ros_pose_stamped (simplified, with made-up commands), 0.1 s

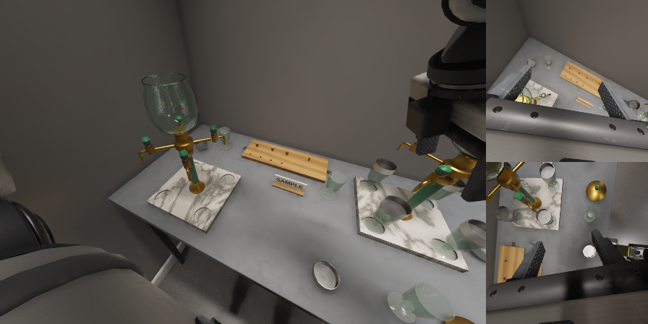R 378 -153 354, 14 -45 -88, -95 -30 0, 77. L 472 236 545, 67 21 -71, 29 -96 0, 110. Base. Head 25 43. Camera 115 37 510, 66 31 -68, 42 -91 0
right_pose: {position: {x: 0.3784, y: -0.1527, z: 0.3539}, orientation: {x: 0.783, y: -0.572, z: 0.196, w: 0.146}}
right_gripper: {position: 0.0770}
left_pose: {position: {x: 0.4723, y: 0.2357, z: 0.5455}, orientation: {x: -0.914, y: -0.137, z: -0.377, w: 0.057}}
left_gripper: {position: 0.1100}
base: {forward: 0.0000, left: 0.0000, turn_left: 0.000}
head: {pan: 0.436, tilt: 0.749}

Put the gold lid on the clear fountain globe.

right_pose: {position: {x: 0.3691, y: -0.1909, z: 0.3238}, orientation: {x: 0.776, y: -0.596, z: 0.162, w: 0.126}}
right_gripper: {position: 0.0514}
left_pose: {position: {x: 0.4723, y: 0.2340, z: 0.5458}, orientation: {x: -0.914, y: -0.137, z: -0.377, w: 0.058}}
head: {pan: 0.435, tilt: 0.749}
